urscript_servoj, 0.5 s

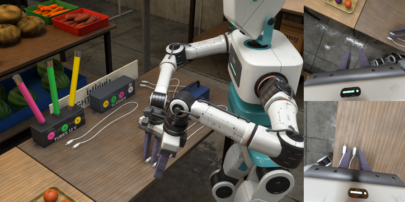R joints 79 0 -98 76 -105 69 -151, 474 102 14, 14 16 -98, 76 -65 0, 29. L joints 120 80 -105 106 95 -89 18, 448 420 236, 24 -3 -97, -14 -99 0, 30. Torso joints 361. Base. Camera 486 1322 1068, -1 -84 -54, -100 2 0
servoj([1.3844, -0.0004, -1.7175, 1.3199, -1.8252, 1.2003, -2.6300]) # right
rq_move(197) # right
servoj([2.1030, 1.3914, -1.8409, 1.8531, 1.6543, -1.5547, 0.3204]) # left
rq_move(196) # left
set_torso([0.361])
set_base([0.000, 0.000, 0.0000])

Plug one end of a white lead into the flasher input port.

servoj([1.4124, 0.0140, -1.7028, 1.3522, -1.8088, 1.2235, -2.6204]) # right
rq_move(255) # right
servoj([2.1047, 1.3923, -1.8400, 1.8547, 1.6546, -1.5564, 0.3212]) # left
set_base([0.000, 0.000, 0.0002])
